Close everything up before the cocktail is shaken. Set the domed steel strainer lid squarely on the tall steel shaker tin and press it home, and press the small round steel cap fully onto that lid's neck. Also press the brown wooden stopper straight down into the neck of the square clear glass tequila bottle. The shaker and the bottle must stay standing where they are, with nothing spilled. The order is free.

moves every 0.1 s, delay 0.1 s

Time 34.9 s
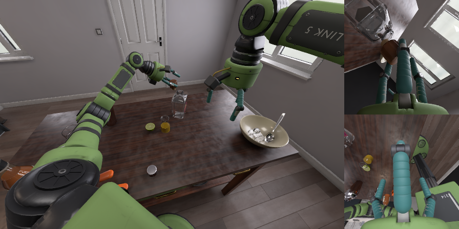C543 R545563324500600500586500449102e579519264 L506575399580552530494457590050e429577328

L512512504
L504512501
L499509499
L498506499
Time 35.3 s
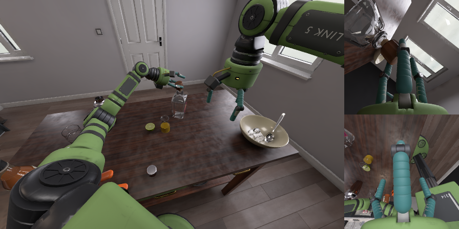C543 R545563324500600500586500449102e579519264 L512579401585542532490453588050e431583327

L498502500499500502500
L499501500498500504500
L502502501497500509500
L504503502495500513500
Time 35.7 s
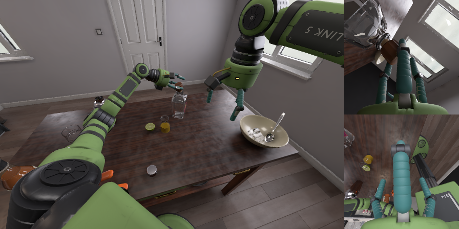C543 R545563324500600500586500449102e579519264 L512581401584544532490454588050e431583327

L505503503494500516500
L505503503495500515500
L504504502497500511500
L502504502498500506500
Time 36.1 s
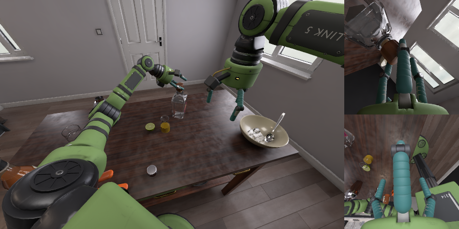C543 R545563324500600500586500449102e578519264 L515582402574561528499459591050e439575332

hold
hold
hold
L500505500
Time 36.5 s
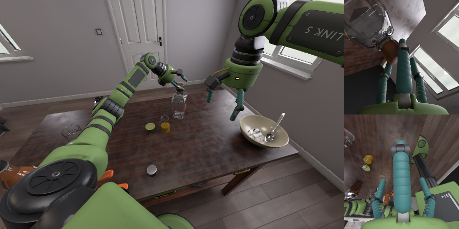C543 R545563324500600500586500449102e579519264 L515583402572564527500461592050e440575332

L500510500
L500514500
L500513501
L500518501
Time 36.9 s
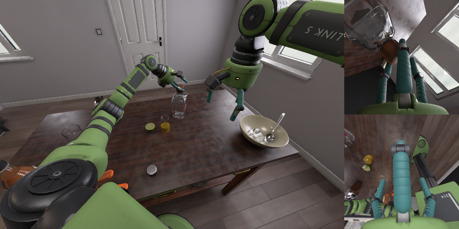C543 R545563324500600500586500449102e579519264 L515585402572563527500460592050e440576332

L500523501
L500527501
L500531501
L500532502
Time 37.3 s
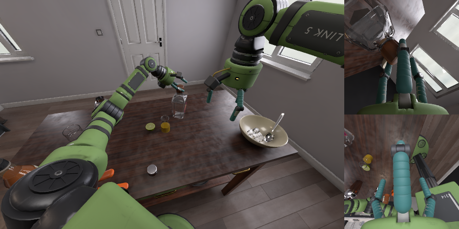C542 R545563324500600500586500449102e579519265 L515585403574561528499459591050e439577333

hold
L501532502497500505500
hold
hold
L501523502
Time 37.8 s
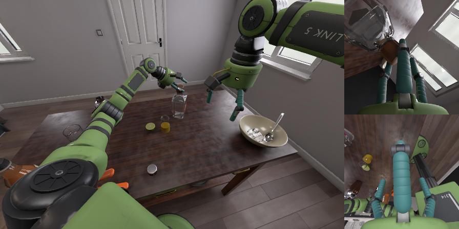C542 R545562324500600501586500449102e579519266 L515585403575560529498458591050e439578333

L501514502
L500506502
L500499501
L500497501
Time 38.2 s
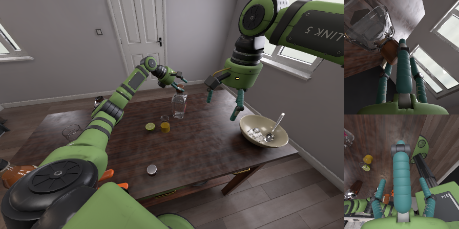C543 R545563324500600500586500449102e579519265 L515585402573563528499460591050e439577332

hold
hold
hold
L499498500500500500524
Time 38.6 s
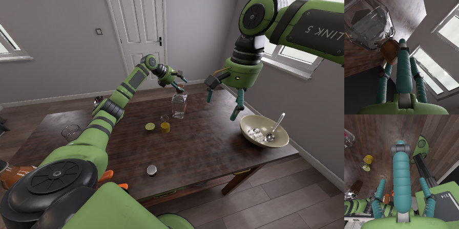C543 R545562324500600500586500449102e579518264 L515585402572564527500461592050e440576332

L499500500
hold
L499501499
L495491498
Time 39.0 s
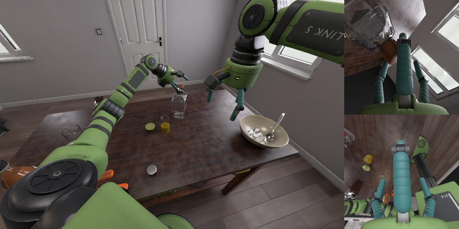C543 R545563324500600500586500449102e579519264 L515584402572564527500460592074e440576332

L490478495e491489500
L482464489500502500500e486483500
L477461481500506499500
L476476472499512498500
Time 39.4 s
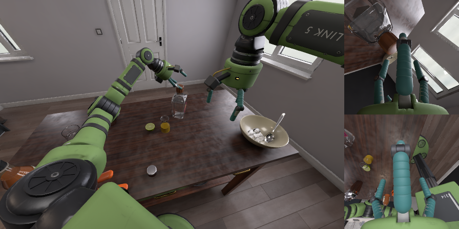C543 R545563324500600500586500449102e579519264 L511576399572564526501461592074e437573332

L478499464499517497500
L481516460498521496500
L482522459498522496500
L483523458498523496500
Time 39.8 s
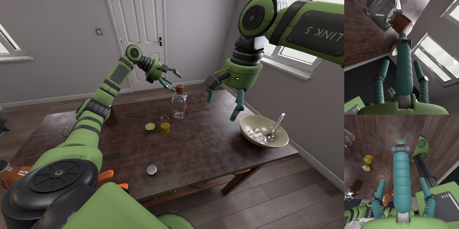C543 R545563324500600500586500449102e579519264 L503575387578561510519461590074e429573329

L483523458498523496500
L482523457498523496500
L482523458498523496500
L482523458498522496500
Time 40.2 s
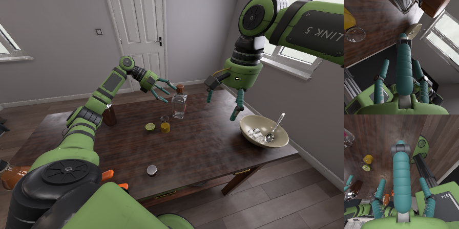C543 R545563324500600500586500449102e579519264 L496583371581557486541461582074e421578324

L482524458498522496500
L481523457498522496500
L481524457498523496500
L481525455498523496500
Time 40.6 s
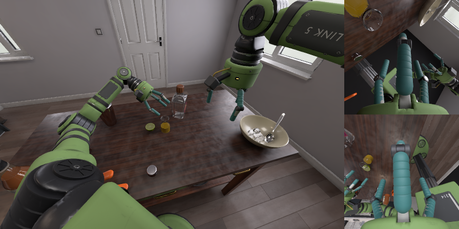C543 R545563324500600500586500449102e579519264 L490591356577553464560460569074e415582318

L481527453498523496500e486505486
L482529449498522497500e483503484
L482531446498521497500e482503482
L484532445498518497500
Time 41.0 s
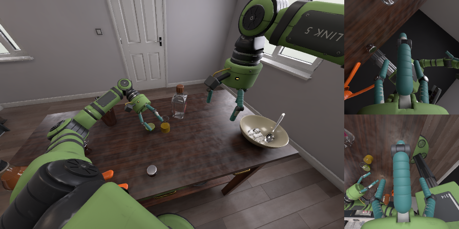C543 R545563324500600500586500449102e579519264 L483601338566549443575458551074e410584313

L485533445498516497500
L487533446499515498500
L488532447499514498500
L490527456499511498500
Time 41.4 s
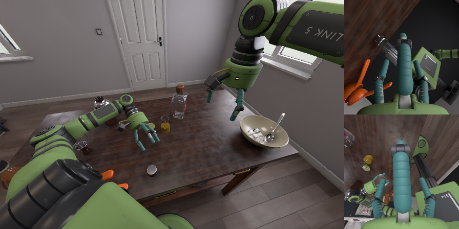C543 R545563324500600500586500449102e579519264 L478613318554545429582456535074e403584305

L492520467499508499500
L496511482
L498505493500502500500
L500501499500501500500
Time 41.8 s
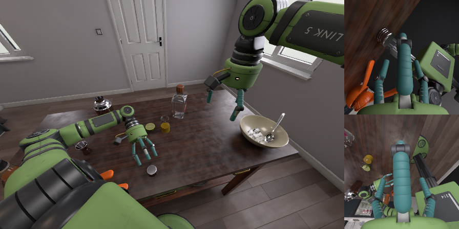C543 R545563324500600500586500449102e579519264 L475619307548544424585455528074e399584301

hold
hold
L502508496
L505515492
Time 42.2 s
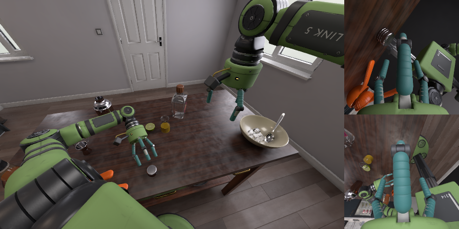C543 R545563324500600500586500449102e579519264 L475619307548544424585455528074e399584301

L507522488
L508522488
L507522489
L506519490
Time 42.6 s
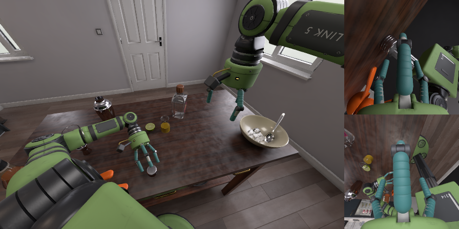C543 R545563324500600500586500449102e579519264 L478627303548544424585455528074e400588300

L504513494
hold
hold
L500500500
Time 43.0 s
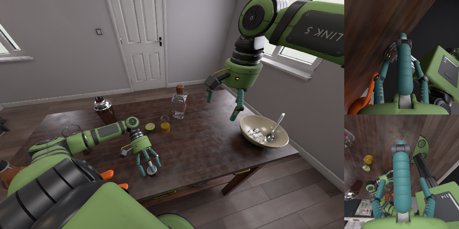C543 R545563324500600500586500449102e579519264 L479631301548544424585455528074e401591298

hold
L500500500500500500460
L500500500500499500460
L500500500500498500460
L500500500500498500460
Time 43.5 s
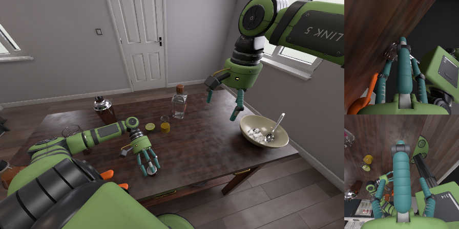C543 R545563324500600500586500449102e579519264 L479631301548544424585455528053e401591298

L500499500500499500490
L500499500500499500490
L499498501500498500490
L497489506500495500500
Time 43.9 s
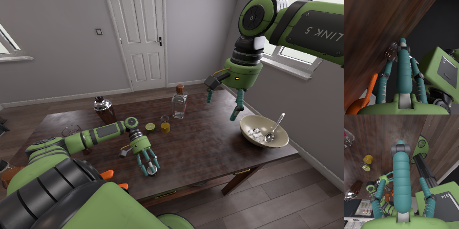C543 R545563324500600500586500449102e579519264 L479631301550544425584455530053e400590298

L493478512500491500500
L489469519500487500500e481462496
L487466523500484500500e481466490
L485464528500483500500e485491479
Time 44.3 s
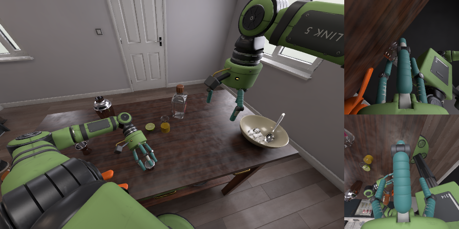C543 R545563324500600500586500449102e579519264 L476623306559544432580455540052e396582297

L481464535499480500500e490510473
L476465541499478499500e493515474
L473467544499477499500
L472468545500478500500
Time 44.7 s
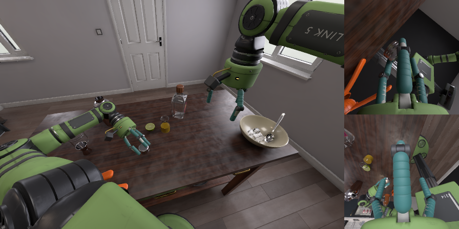C543 R545563324500600500586500449102e579519264 L469610319574544449567455559052e391581289

L472468546500478500500
L472468547500478500500
L473468547500477500500
L473468547500477500500
